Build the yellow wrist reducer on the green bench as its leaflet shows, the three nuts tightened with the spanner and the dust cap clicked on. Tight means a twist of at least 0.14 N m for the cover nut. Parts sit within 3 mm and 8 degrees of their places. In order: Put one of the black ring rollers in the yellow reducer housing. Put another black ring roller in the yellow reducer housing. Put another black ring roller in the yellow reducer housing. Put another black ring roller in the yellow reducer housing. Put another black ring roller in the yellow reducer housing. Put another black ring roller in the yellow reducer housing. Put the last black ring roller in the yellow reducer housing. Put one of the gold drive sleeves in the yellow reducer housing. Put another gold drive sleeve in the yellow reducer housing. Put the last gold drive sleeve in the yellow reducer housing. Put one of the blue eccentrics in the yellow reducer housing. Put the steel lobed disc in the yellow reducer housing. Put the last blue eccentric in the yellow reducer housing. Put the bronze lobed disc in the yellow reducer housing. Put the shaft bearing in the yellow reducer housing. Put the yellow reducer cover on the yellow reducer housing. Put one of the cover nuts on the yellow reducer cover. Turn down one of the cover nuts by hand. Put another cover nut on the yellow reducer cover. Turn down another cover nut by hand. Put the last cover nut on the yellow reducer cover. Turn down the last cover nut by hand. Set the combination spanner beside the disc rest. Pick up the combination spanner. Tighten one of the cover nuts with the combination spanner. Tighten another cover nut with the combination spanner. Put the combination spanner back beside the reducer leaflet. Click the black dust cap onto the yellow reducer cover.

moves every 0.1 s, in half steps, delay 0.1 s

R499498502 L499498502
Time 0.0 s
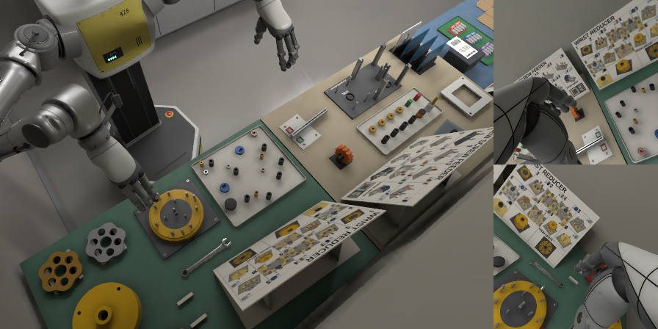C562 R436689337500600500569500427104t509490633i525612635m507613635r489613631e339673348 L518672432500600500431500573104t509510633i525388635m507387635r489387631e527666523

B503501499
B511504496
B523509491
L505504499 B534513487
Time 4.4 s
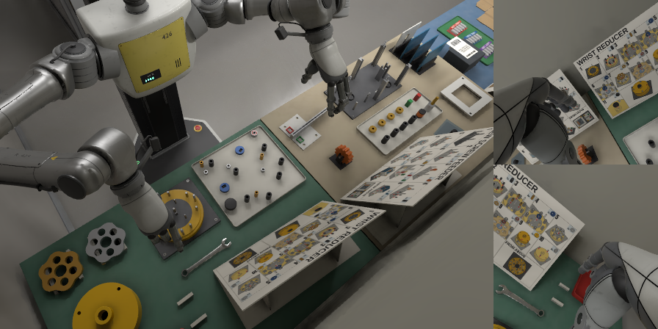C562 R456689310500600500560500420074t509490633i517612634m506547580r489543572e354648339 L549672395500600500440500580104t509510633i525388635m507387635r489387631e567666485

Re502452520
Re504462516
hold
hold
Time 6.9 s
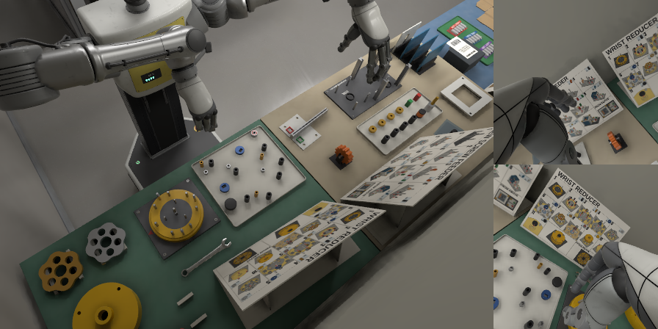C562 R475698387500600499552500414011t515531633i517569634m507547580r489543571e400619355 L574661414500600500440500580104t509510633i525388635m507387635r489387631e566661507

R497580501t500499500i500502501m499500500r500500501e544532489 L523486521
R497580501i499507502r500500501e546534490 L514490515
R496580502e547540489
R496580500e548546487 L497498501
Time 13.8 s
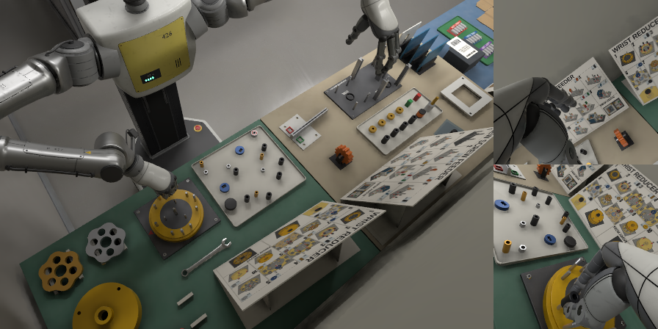C562 R443739354500600501595500469004t516536634i517564635m507549568r489546560e345646343 L578658418500600500440500580104t509510633i525388635m507387635r489387631e565660510

R499510502t500513496
R499510502t500513496e514498497
R499510502t500513496e514498497
R499508502t500513496
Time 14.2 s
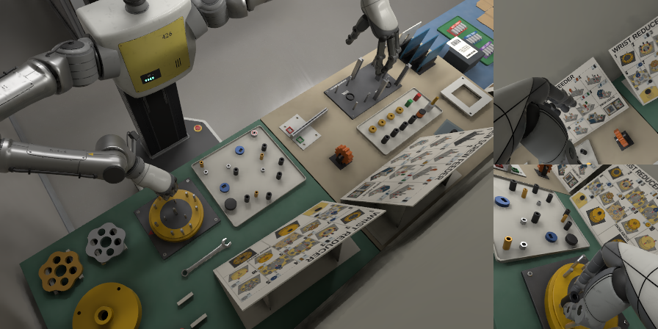C562 R443742354500600501595500469004t516536634i517564635m507549568r489546560e347647343 L578658418500600500440500580104t509510633i525388635m507387635r489387631e565660510

R497508501t500513496
R497510501t500513496
R497510501t500513496
R499510502t500513496
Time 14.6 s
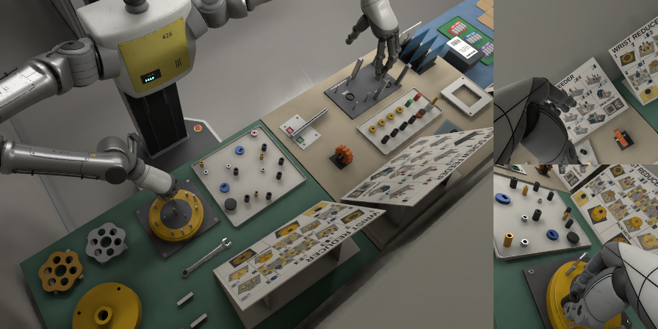C562 R443744354500600501595500469004t516536634i517564635m507549568r489546560e348647342 L578658418500600500440500580104t509510633i525388635m507387635r489387631e565660510

Rt500513496
Rt500513496
Rt500513496
Rt500513496
R497500501t500510498i502490497
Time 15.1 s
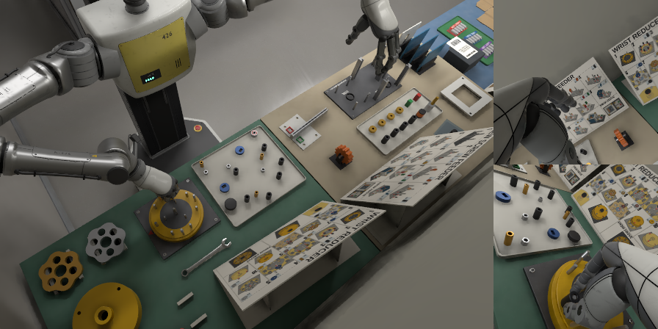C562 R443745354500600501595500469005t516536634i517564635m507549568r489546560e348648341 L578658418500600500440500580104t509510633i525388635m507387635r489387631e565660510

Rt500503499i501497499
Rt500500499i500501500
Rt500500499
Rt500499500i499500500
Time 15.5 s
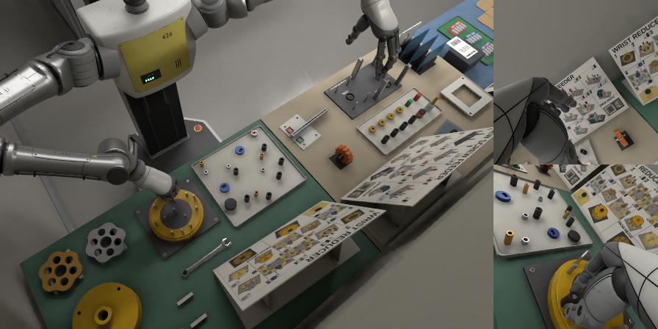C562 R443745354500600501595500469007t516534634i517566635m507549568r489546560e348648341 L578658418500600500440500580104t509510633i525388635m507387635r489387631e565660510

Ri500501500
Rt500498500i500502499
R499498502
Ri500502500m500500501r500499501
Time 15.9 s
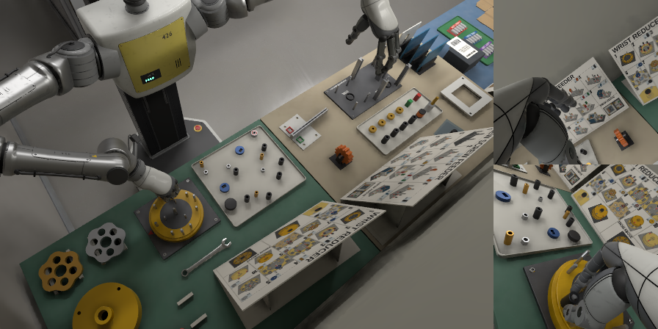C562 R443745354500600500595500469009t516533634i517567635m507549567r489546560e348648341 L578658418500600500440500580104t509510633i525388635m507387635r489387631e565660510

Rm500499505r500498505
R499496502t500499501i500502501m500499504r500497507
R499480502m500499508r500498507
R501458503t499497500i499503500m500500505r500500506
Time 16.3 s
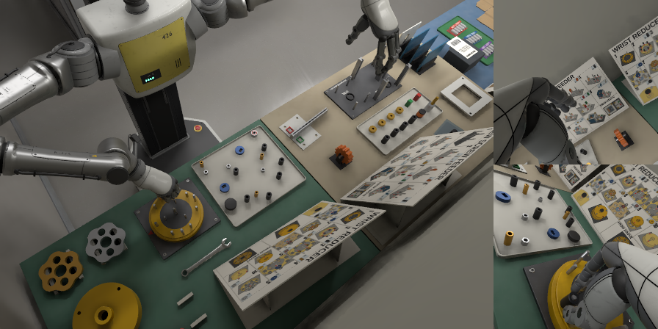C562 R443745354500600500595500469011t515532634i517570636m507547572r489543566e348648342 L578658418500600500440500580104t509510633i525388635m507387635r489387631e565660510

R511436509m500500503
R524428514500504500500m500500502
R535450519499518502500t500499500i500501500m500500502r500500501
R542478523499530502500m500500502e578468487
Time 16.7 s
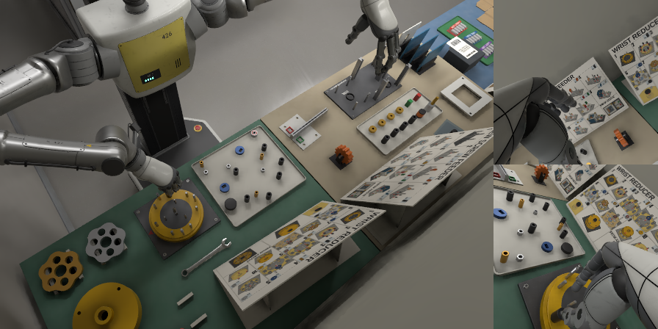C562 R446732356500600500594500466015t515529634i516573635m507547577r489544571e347643344 L578658418500600500440500580104t509510633i525388635m507387635r489387631e565660510

R553494528500536500500m500500502e605472482
R565496532498538499500m500500502
R568498534498538499500m500500502
R569500537498538499500
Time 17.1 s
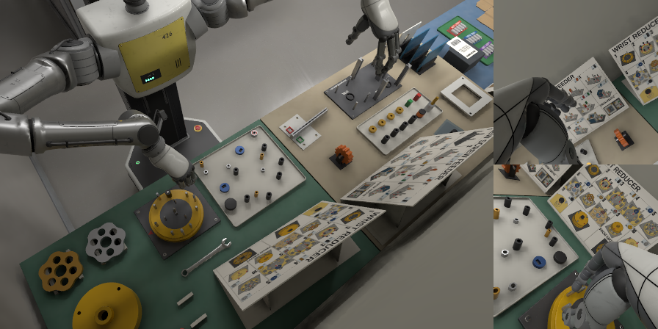C562 R459731362500600500582500443015t515529634i516573636m507547579r489544571e366638341 L578658418500600500440500580104t509510633i525388635m507387635r489387631e565660510

R567500536500538500500
R568500534500538500500e637492517
R568500534498538499500
R567500536498538499500
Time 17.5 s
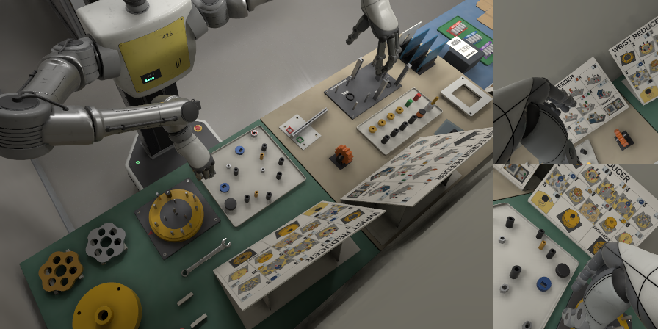C562 R475731369500600500560500420015t515529634i516573636m507547580r489544571e401635344 L578658418500600500440500580104t509510633i525388635m507387635r489387631e565660510

R564500534498538499500
R559500531498536499500
R547506523498536499500
R537512520500534500500
